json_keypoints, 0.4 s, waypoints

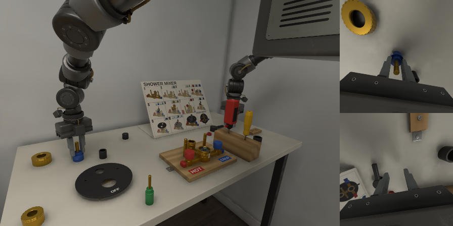R 567 -227 57, 0 0 -100, -97 -26 0, 40. L 556 524 38, 0 0 -100, 45 -90 0, 27. Base. Camera -144 478 386, 87 -41 -29, -42 -91 4
{"right": {"points": [567.3, -226.5, 176.9, 596.3, -218.7, 56.8, 538.1, -234.3, 56.9]}, "left": {"points": [555.7, 524.7, 158.0, 566.4, 503.4, 38.0, 545.6, 545.3, 37.9]}, "base": [0.0, 0.0, 0.000]}

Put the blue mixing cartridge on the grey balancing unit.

{"right": {"points": [567.2, -226.8, 176.9, 596.2, -219.0, 56.9, 538.0, -234.6, 56.9]}, "left": {"points": [543.4, 498.0, 198.4, 555.0, 480.9, 78.5, 532.4, 515.0, 78.4]}}
